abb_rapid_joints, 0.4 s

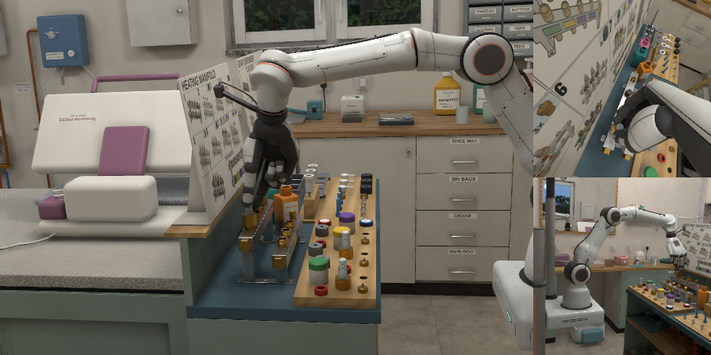R joints -8 25 72 -47 90 85, 732 34 1042, 25 32 -91, -5 -94 -34, 10, tips 19 51 176, 33 80 178, 9 84 178, -14 58 86, -30 57 78. Torso joints 441. Base. Camera 450 1349 1435, 17 -95 -25, -98 -17 -5
MoveAbsJ [-7.7,25.0,72.2,-46.8,90.3,84.7], vmax, fine, tool0;
g_MoveTo 10.0;
Set_thumb [19.1,50.9,175.9];
Set_index [33.2,80.0,177.5];
Set_middle [8.7,84.4,178.1];
Set_ring [-14.0,57.5,85.7];
Set_little [-30.2,57.2,77.5];
Set_torso [441.5];
Set_base [0.0,0.0,0.0];

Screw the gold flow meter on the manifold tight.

MoveAbsJ [-10.6,38.6,51.5,-61.1,123.2,110.8], vmax, fine, tool0;
g_MoveTo 0.0;
Set_thumb [24.3,65.6,172.0];
Set_index [32.2,74.6,175.5];
Set_middle [8.6,74.8,174.1];
Set_ring [-14.3,59.9,82.2];
Set_little [-30.6,58.8,74.6];
